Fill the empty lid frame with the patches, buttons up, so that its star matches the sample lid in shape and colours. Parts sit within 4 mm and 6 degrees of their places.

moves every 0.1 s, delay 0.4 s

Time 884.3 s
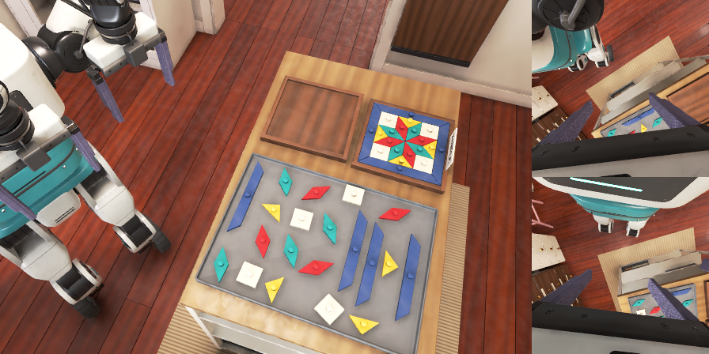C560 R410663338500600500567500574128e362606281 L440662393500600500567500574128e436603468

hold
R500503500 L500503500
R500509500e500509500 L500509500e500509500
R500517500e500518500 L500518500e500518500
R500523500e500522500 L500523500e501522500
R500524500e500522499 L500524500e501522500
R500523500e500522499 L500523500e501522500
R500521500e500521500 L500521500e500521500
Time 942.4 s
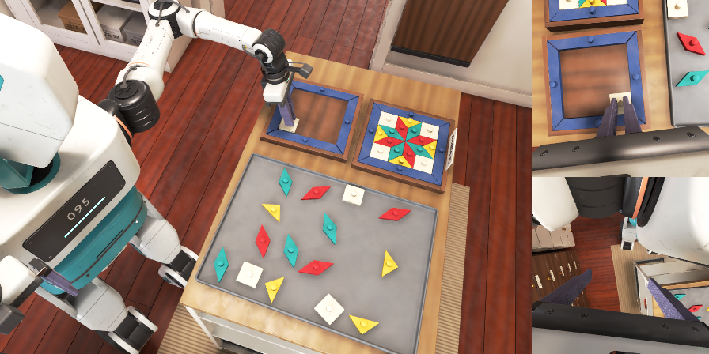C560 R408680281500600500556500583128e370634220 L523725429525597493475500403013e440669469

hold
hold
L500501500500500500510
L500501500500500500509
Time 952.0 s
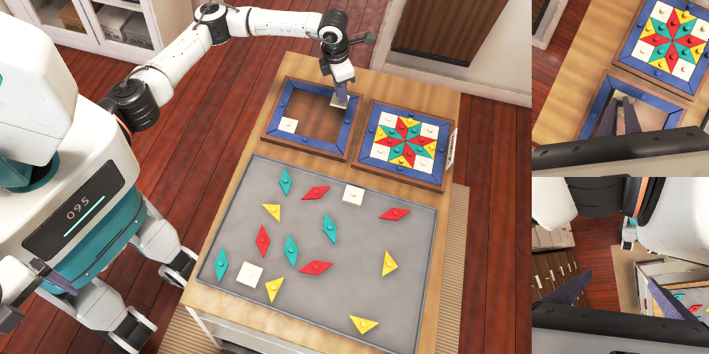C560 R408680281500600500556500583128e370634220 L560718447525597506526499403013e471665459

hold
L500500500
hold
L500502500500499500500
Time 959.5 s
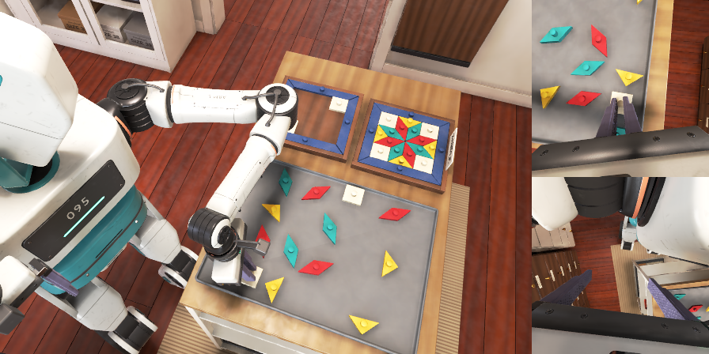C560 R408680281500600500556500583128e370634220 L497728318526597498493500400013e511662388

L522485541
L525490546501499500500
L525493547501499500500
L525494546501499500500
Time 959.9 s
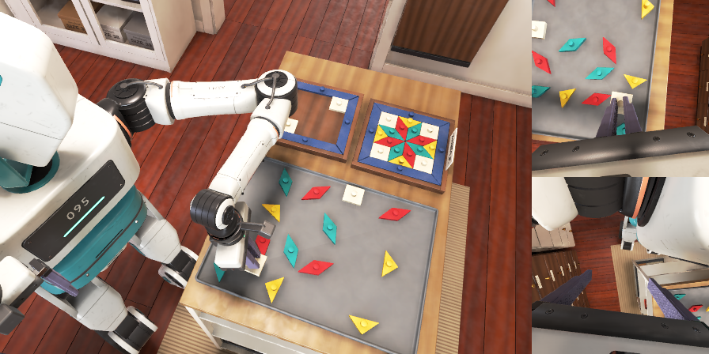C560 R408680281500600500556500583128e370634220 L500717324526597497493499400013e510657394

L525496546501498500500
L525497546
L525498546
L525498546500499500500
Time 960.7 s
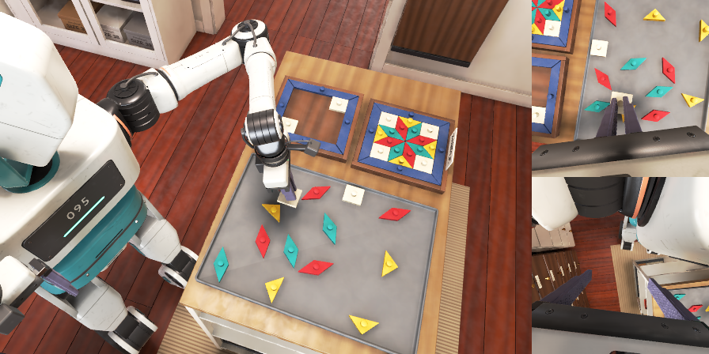C560 R408680281500600500556500583128e370634220 L522712365525597499496500400013e496660437

L525502546500499499500
L525503546
L525504546501499500500
Re500500500 L524506545501498500500e488505507
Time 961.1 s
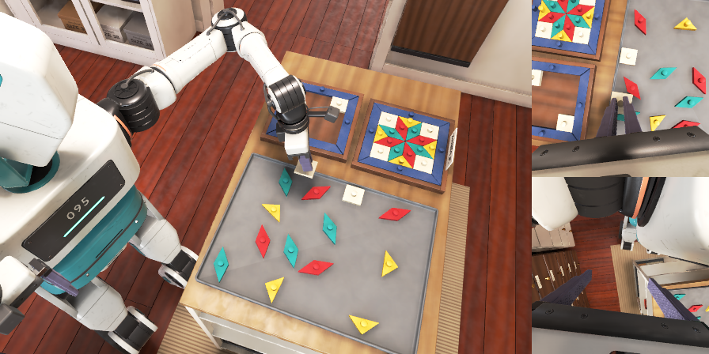C560 R408680281500600500556500583128e370634220 L533712386525597499498500400013e483663451

L523509542
L518513532
L511518521
L505517510
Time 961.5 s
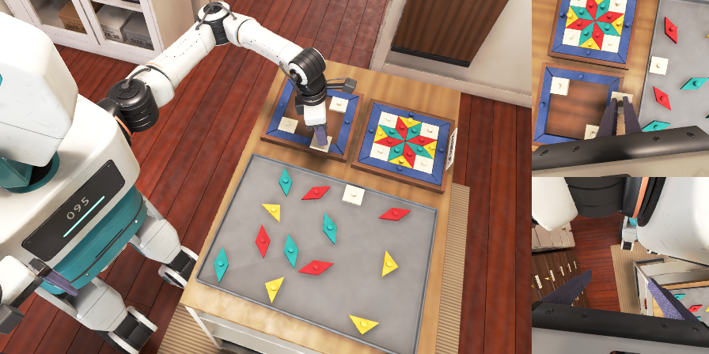C560 R408680281500600500556500583128e370634220 L544714407525597499499500400013e474663457

L501514503
L500508500
hold
hold
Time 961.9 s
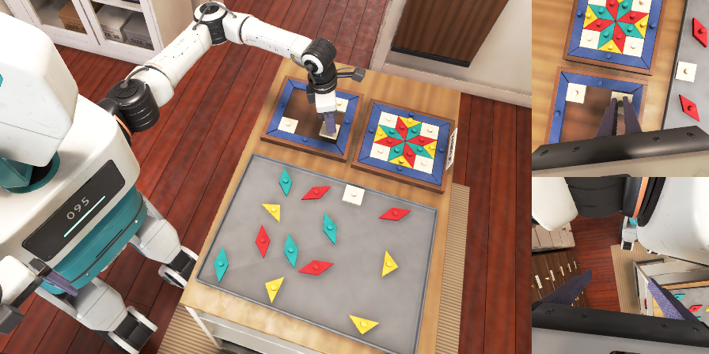C560 R408680281500600500556500583128e370634220 L551720420525597500500500400013e471665459

hold
L500501500
L500503500
L500505500
L500505500
L501505499
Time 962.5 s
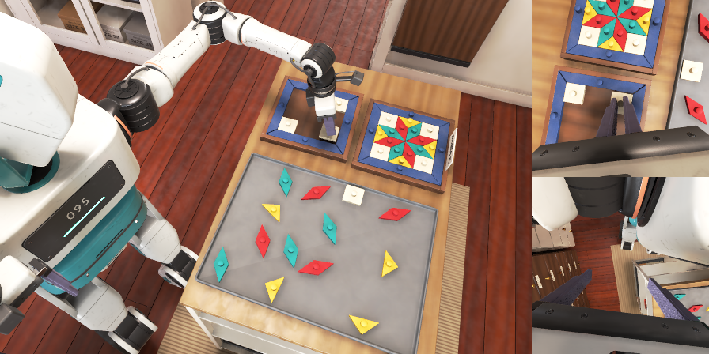C560 R408680281500600500556500583128e370634220 L551723420526597500500500400013e470665459

L501505497
L501504497
hold
L500501500
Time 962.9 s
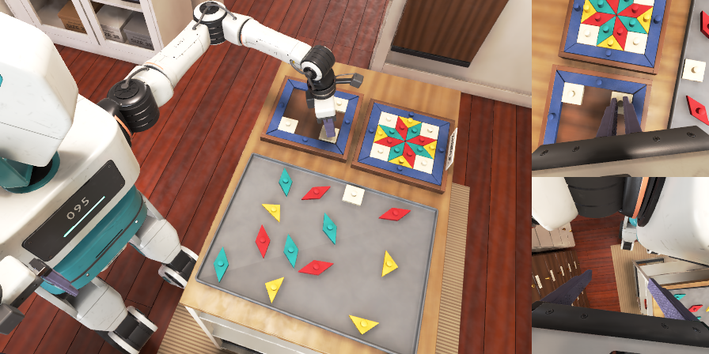C560 R408680281500600500556500583128e370634220 L551725420526597500500500400013e470665460

hold
hold
L500501500500500500510
L500501500500500500509
hold
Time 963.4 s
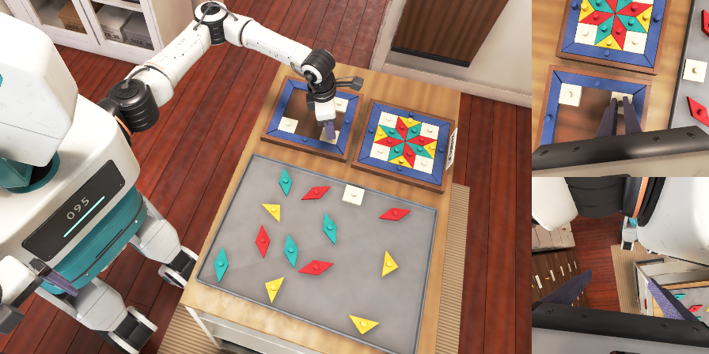C560 R408680281500600500556500583128e370634220 L552726419526597500500500400013e471664459

hold
L500499500
L500492500
L500483499500500500514
L501475495500499500500
L503470490500497500500
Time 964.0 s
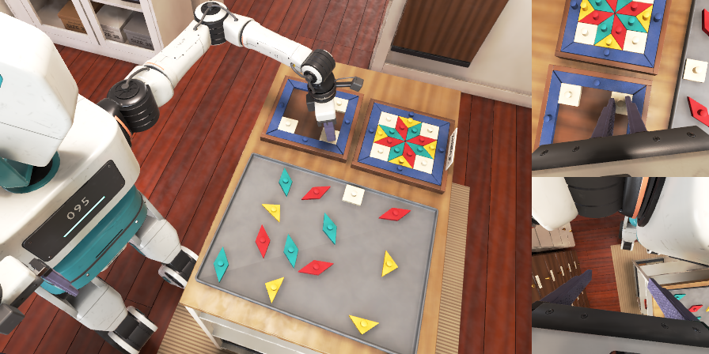C560 R408680281500600500556500583128e370634220 L552727419526597500500500400023e471665459

L507475476500492500500
L511483461500488500500
L513490454500486500500
L513496453500486500500
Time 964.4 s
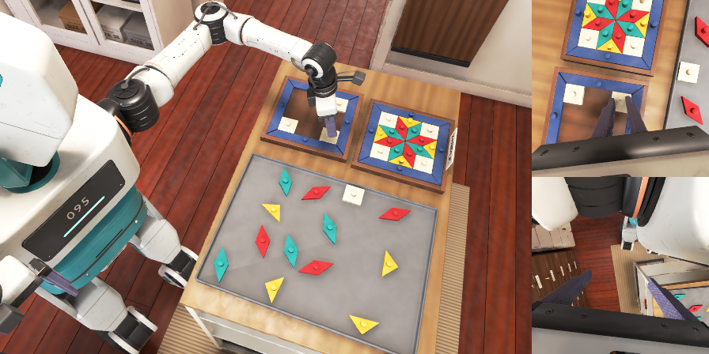C560 R408680281500600500556500583128e370634220 L552720418526597500501500400034e472664459

L513500453500486500500e532494466
L513503453500486500500e531491462
L513507455500487499500e527495463
L512511458500489499500
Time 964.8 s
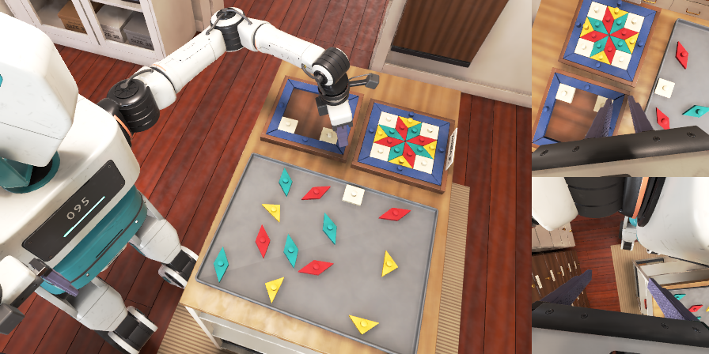C560 R408680281500600500556500583128e370634220 L556711403525597504517500401036e484663450

L508517470500493500500
L505521482500497500500
L502520493500499499500
L500515498
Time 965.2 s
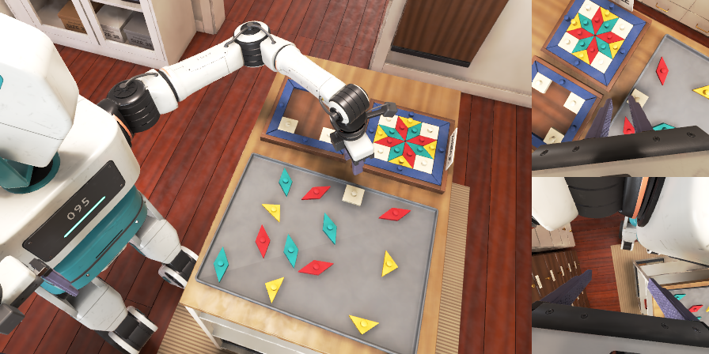C560 R408680281500600500556500583128e370634220 L562713382524597510537500407036e498660433

L500507500
L500502500
hold
hold
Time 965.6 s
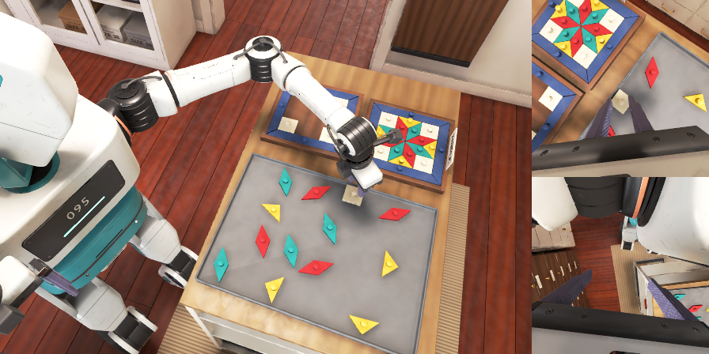C560 R408680281500600500556500583128e370634220 L564721373523597512544501410036e503662425

L500506500
L500512500
L500514500
L501511500
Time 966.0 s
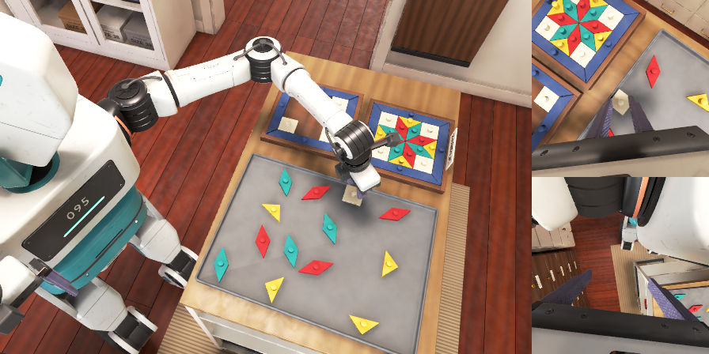C560 R408680281500600500556500583128e370634220 L564723373524596512544500410036e503662425

L500506500
L500502500499500500500
hold
L500499500500500500472
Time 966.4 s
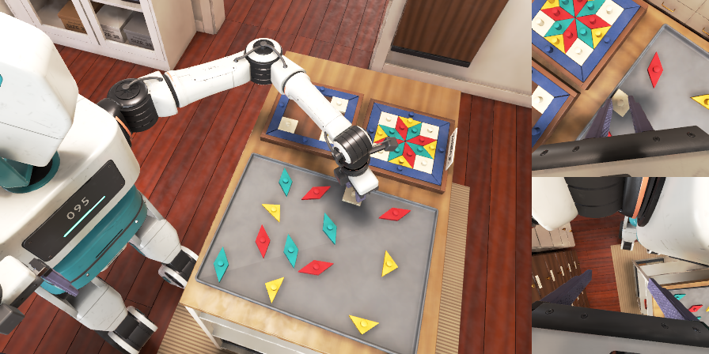C560 R408680281500600500556500583128e370634220 L564728373523597512544500410036e503664425

hold
hold
hold
hold
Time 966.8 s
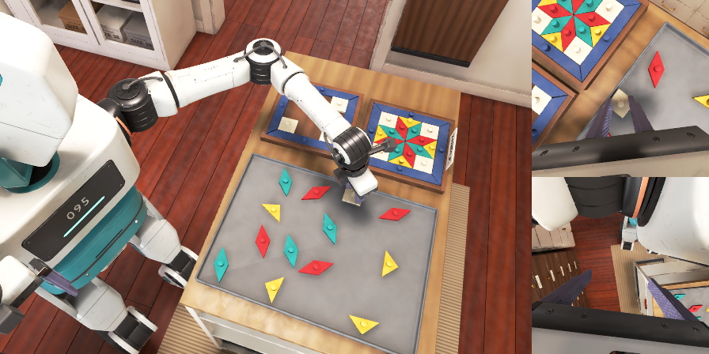C560 R408680281500600500556500583128e370634220 L564729373523597511544500410036e503664425

hold
hold
hold
L500492500
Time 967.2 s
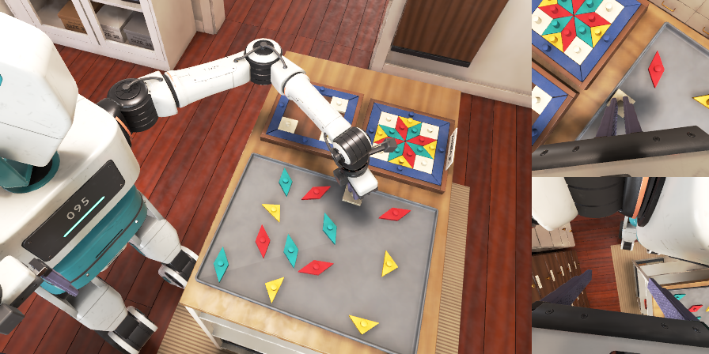C560 R408680281500600500556500583128e370634220 L564728373523597511544500410013e503664425

L500483501
L499473503
L496468508
L491471523
L486479537
L483486544500499500500
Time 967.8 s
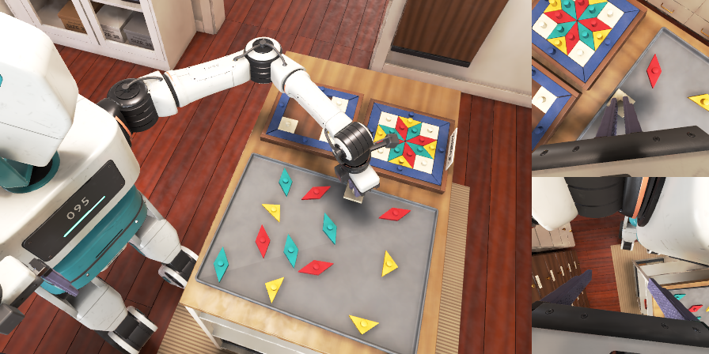C560 R408680281500600500556500583128e370634220 L564723373524597511544500410013e503663425

L482490546
L482494547
L482496546
L482497546500499501500
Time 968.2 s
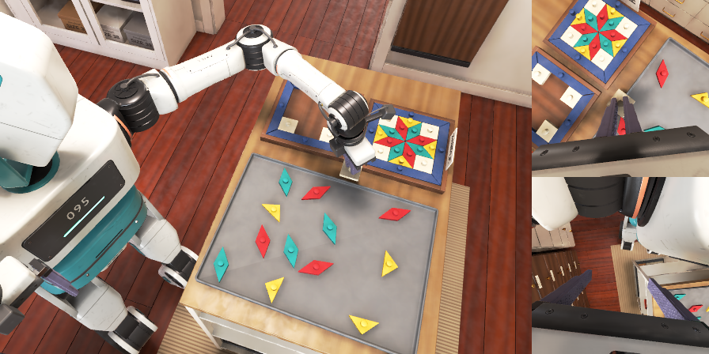C560 R408680281500600500556500583128e370634220 L560712385524596511544499410013e498661433

L482497547
L482498547
L482500547501499501500e467507520
Re500501500 L482502547e467510518
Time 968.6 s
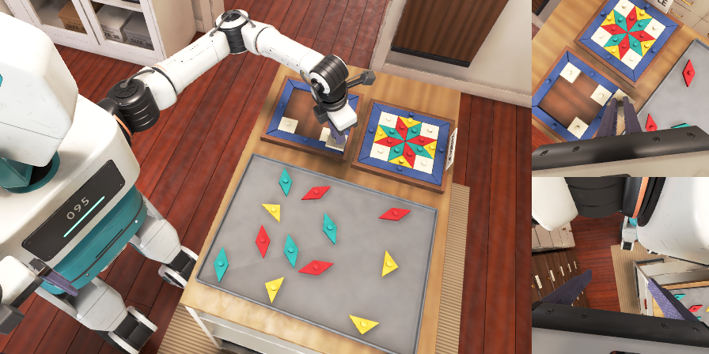C560 R408680281500600500556500583128e370634220 L552709406524596511545499410013e486662449

L482502546e466509516
L482503546e465508514
L483506546500499500500e467508511
L483510545
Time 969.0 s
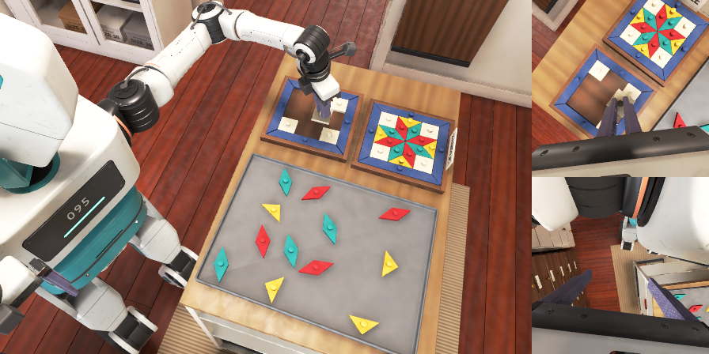C560 R408680281500600500556500583128e370634220 L543709427523597512546500411013e470664459

L484513541
L490519527
L496525512
L499522503e493503501
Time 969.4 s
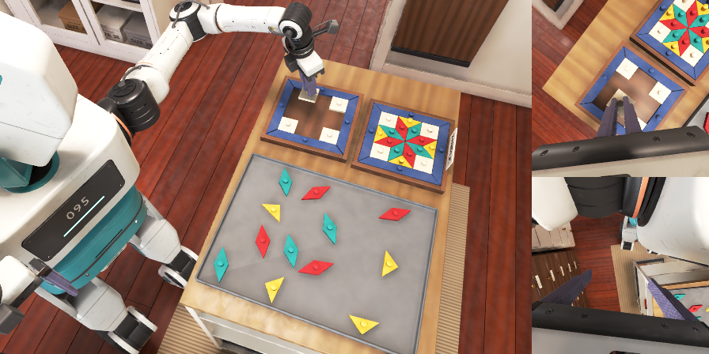C560 R408680281500600500556500583128e370634220 L535711448523597511546499411013e455668466

L500515500e498504500
L500507500
hold
hold
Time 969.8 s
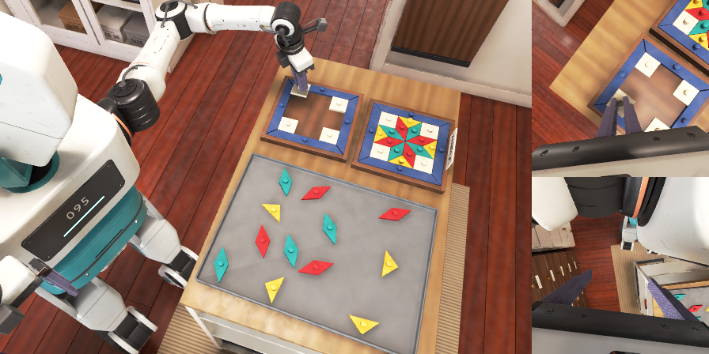C560 R408680281500600500556500583128e370634220 L532720458523597512546500411013e445670468

hold
L500501500
L500502500
L500504500
L500505500
L500505501
